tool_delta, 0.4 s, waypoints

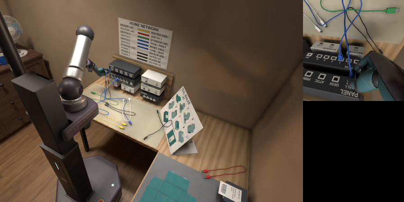R -301 781 1288, 88 6 48, -10 99 6, 0, tips 16 36 125, 16 57 126, 7 45 63, -10 43 56, -22 41 51. Base. Camera 997, 6 64 76, 100 -9 0

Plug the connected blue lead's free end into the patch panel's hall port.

R501503501512488506500t502528487i505472486m500500500r500500500l500500500 B500500500
